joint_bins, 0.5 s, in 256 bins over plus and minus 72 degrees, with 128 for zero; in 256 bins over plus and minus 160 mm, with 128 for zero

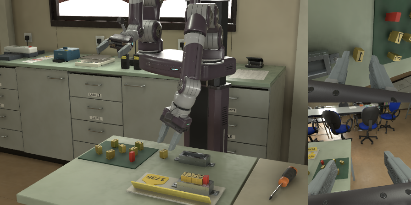R joints -19 -13 42 145 1 -67 172, 391 -77 325, 91 30 -29, 35 -93 12, 94. L joints 32 53 22 74 -145 -39 -51, 483 355 56, 15 -34 -93, 14 -92 36, 41. Torso joints 741. Base. Camera 1439 1326 578, -66 -71 -26, -73 68 -1

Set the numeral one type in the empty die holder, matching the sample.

128 128 128 128 128 128 128 255 133 124 136 125 143 123 76 111 128 128 128 128
